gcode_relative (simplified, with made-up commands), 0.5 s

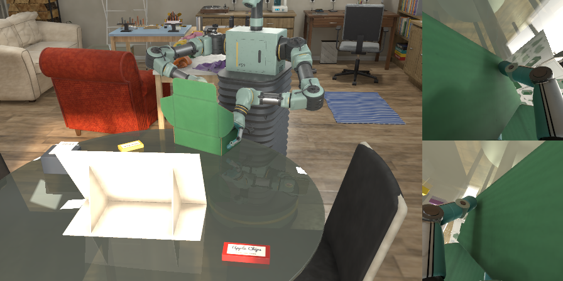R 547 -137 34, 66 0 -75, 2 100 1, 32, tips 0 -33 147, 6 12 148, -22 13 147. L 581 76 31, 69 -14 -71, 20 98 0, 5, tips 0 17 146, 6 -4 146, -6 -3 146. Base. Camera 2006 712 762, -82 -40 -41, -44 90 -2

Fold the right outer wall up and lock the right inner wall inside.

T1 G91 G1 X0.0 Y0.0 Z0.0 A0.0 B0.0 C0.0 S13.8
T1 M100 (thumb) 0.0 27.4 -12.4
T1 M100 (index) -26.9 -15.9 -26.6
T1 M100 (middle) 28.9 -16.9 -20.1
T2 G91 G1 X0.0 Y0.0 Z0.0 A0.0 B0.0 C0.0 S0.0
